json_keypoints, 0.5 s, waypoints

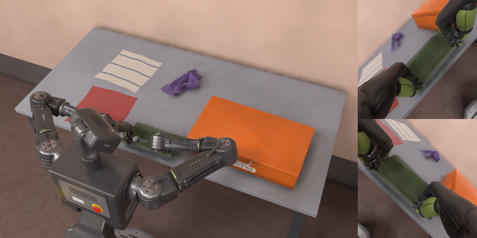R 387 -74 56, -1 4 -100, 98 22 -1, 0, tips 12 39 125, 17 52 126, 4 52 125, -13 47 122, -28 49 110. L 384 97 49, -3 -7 -100, -96 29 1, 0, tips 14 -40 125, 19 -52 126, 4 -52 125, -12 -47 121, -28 -49 109. Base. Camera -629 -660 1562, 61 29 -74, 41 -91 -2
{"right": {"points": [388.6, -78.8, 175.6, 377.0, -76.3, 55.8, 396.6, -72.0, 55.6], "thumb": [12.4, 39.0, 124.9], "index": [17.2, 52.0, 125.8], "middle": [3.7, 51.7, 125.2], "ring": [-12.6, 47.1, 121.5], "little": [-28.0, 49.4, 109.6]}, "left": {"points": [387.6, 104.7, 169.1, 374.1, 99.8, 49.6, 393.3, 93.9, 49.3], "thumb": [14.3, -39.7, 125.3], "index": [19.3, -52.0, 126.0], "middle": [3.7, -51.7, 125.3], "ring": [-12.2, -47.4, 121.5], "little": [-27.8, -48.7, 109.2]}, "base": [0.0, 0.0, 0.000]}

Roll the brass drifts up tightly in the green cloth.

{"right": {"points": [382.5, -78.5, 166.1, 368.1, -77.1, 46.5, 387.6, -72.8, 45.9], "thumb": [18.5, 68.3, 112.3], "index": [19.7, 34.0, 118.9], "middle": [4.5, 45.4, 122.3], "ring": [-12.6, 47.7, 121.5], "little": [-27.9, 49.8, 109.6]}, "left": {"points": [379.2, 105.5, 160.8, 361.9, 101.1, 41.7, 381.5, 95.1, 40.8], "thumb": [18.0, -69.2, 112.3], "index": [19.8, -34.4, 119.1], "middle": [5.0, -45.0, 122.3], "ring": [-12.2, -47.2, 121.4], "little": [-27.7, -49.4, 109.2]}}
